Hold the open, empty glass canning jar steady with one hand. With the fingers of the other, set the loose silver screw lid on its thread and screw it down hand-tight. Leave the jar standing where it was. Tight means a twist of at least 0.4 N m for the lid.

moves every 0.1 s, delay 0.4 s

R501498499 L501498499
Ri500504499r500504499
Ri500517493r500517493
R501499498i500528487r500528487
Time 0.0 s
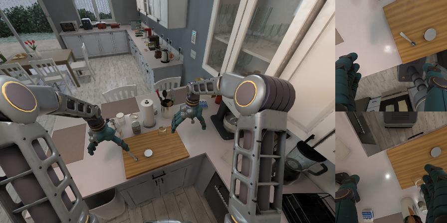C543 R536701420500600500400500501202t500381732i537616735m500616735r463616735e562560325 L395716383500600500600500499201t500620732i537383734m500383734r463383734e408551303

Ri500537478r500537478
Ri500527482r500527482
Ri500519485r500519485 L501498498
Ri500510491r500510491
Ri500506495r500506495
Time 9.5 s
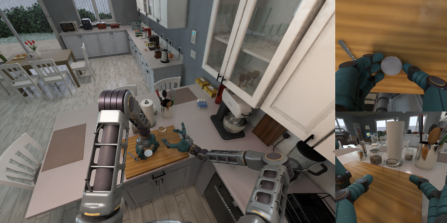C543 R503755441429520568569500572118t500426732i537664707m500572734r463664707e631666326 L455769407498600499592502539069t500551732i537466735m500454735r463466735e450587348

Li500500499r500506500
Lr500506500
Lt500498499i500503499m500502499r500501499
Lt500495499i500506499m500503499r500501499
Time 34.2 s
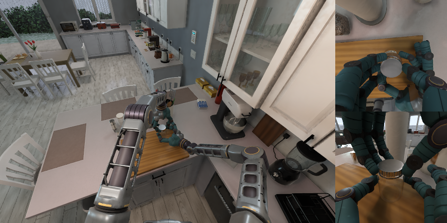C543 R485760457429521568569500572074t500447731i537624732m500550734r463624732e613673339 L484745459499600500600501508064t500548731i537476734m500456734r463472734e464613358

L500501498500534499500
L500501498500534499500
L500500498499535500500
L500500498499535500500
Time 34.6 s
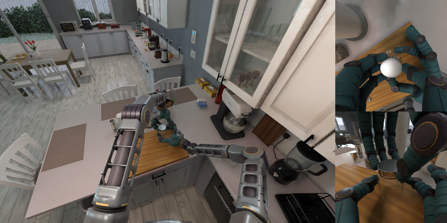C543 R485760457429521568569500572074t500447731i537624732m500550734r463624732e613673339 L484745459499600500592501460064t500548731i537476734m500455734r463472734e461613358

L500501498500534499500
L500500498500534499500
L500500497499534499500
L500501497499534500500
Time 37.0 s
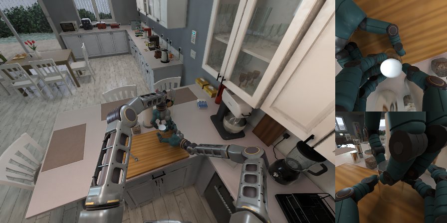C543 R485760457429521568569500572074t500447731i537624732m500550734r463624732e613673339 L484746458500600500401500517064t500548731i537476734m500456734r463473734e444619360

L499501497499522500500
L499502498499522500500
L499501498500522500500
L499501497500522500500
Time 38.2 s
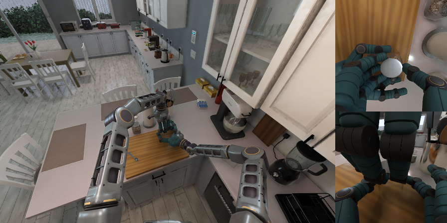C543 R486760457430521569570500571075t500446732i537624732m500548734r463624732e613674339 L484746459500600500459500591064t500548731i537475734m500456734r463475733e440623361

L499498498
Rt500513498m500481496 Lt500488498i500506499m500507499r500504499
Rt500502500m500497500 Lt500498500i500501500m500501500r500501500
Rt500499500m500501500 Lt500501500i500499500m500499500r500499500
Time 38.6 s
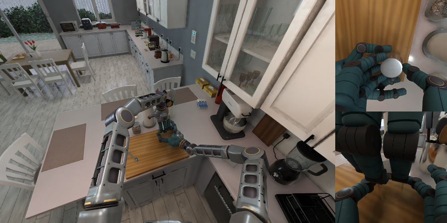C543 R486760457431521569571500571075t500446732i537624732m500549734r463624732e613673339 L484746458500600499455501589064t500548731i537475734m500456734r463474734e441623361

Rt500499500m500501500 Lt500501500i500499500m500499500r500498500
Rt500498500m500502500 Lt500501500i500498500m500498500r500497500
Rt500498500m500502500 L499499498501501500500t500502500i500497500m500497500r500497500
Rt500493500i500513494m500509500r500513494 L499498498t500507500i500488500m500492500r500488500
Rt500487500i500522488m500514500r500522488 L499496498t500515499i500480499m500487500r500485500
R500498498t500484500i500522487m500517500r500522487 L499491499t500513500i500478500r500475500
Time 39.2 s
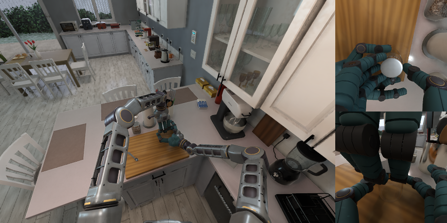C543 R486760457430521569570500571080t500443732i537624732m500551734r463624732e613673339 L484746458500600500456500590069t500551732i537473735m500453734r463472734e441623361

R502497496t500489500i500521486r500521486 L500484499t500507500i500481500m500494500
R506496492i500517488r500517488 L500475498t500500501m500500501r500488500
R512494485i500513491r500513491 L500466498t500496500m500503500
R519492479i500509493r500509493 L499460498t500495500
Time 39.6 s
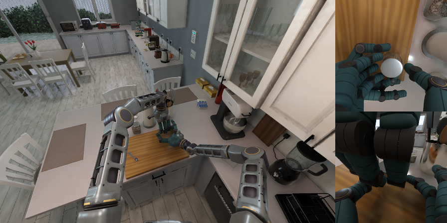C543 R486760457430521569570500571103t500433732i537643722m500564734r463643722e613673339 L483745458500600500456500590091t500562732i537456734m500443734r463456734e440621360

R524489474i500505496r500505496 L499456498
R526489472i500503497r500503497e526491481 L500458498t500497500
R525490473 L500464498
R520492478 L500472499
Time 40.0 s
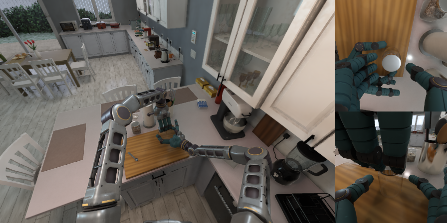C543 R492758451431521569571500571114t500427732i537662709m500570734r463662709e619671336 L483731458500600501456499590088t500560732i537445734m500444734r463445734e439614359

R512493485 L499482499
R505495491 L498489499
hold
hold
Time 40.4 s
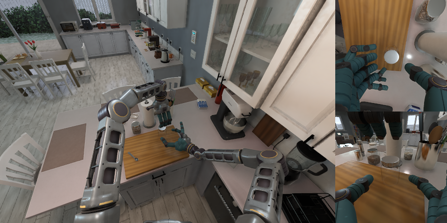C543 R501755442431522569571500570114t500427732i537664707m500570734r463664707e629665328 L483719458500600501456499590086t500559732i537445734m500444734r463445734e439607357

hold
R499498499
L499498499
hold
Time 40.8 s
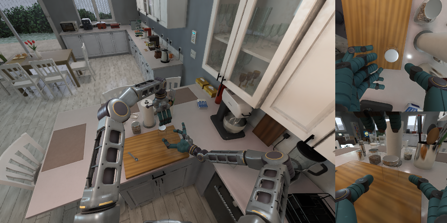C543 R503755440431521569570500571114t500427732i537664706m500570734r463664706e631664327 L483716458500600500456500590086t500558732i537445734m500444734r463445734e440606356

hold
L499498498
hold
R499498498
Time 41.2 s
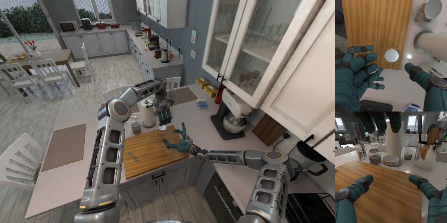C543 R503755440430521569570500571114t500427732i537664706m500570734r463664706e631664327 L483716458500600500456500590086t500558732i537445734m500444734r463445734e440607356

hold
hold
hold
hold
R499498499
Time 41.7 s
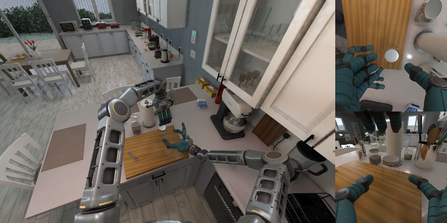C543 R503755440430521569570500571114t500427732i537664706m500570734r463664706e631664327 L483716458500600500456500590086t500558732i537445734m500444734r463445734e440606356

hold
hold
hold
hold
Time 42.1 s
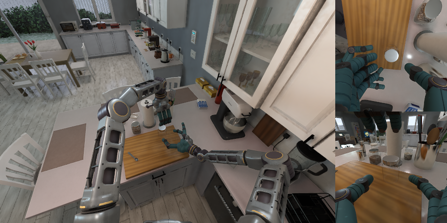C543 R503755440430521569570500571114t500427732i537664706m500570734r463664706e631664327 L483716458500600500456500590086t500558732i537445734m500444734r463445734e440607356

hold
hold
hold
hold
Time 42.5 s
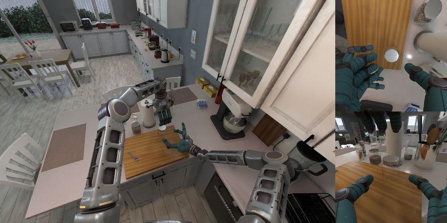C543 R503755440430521569570500571114t500427732i537664706m500570734r463664706e631664327 L483716458500600500456500590086t500558732i537445734m500444734r463445734e440607356

done
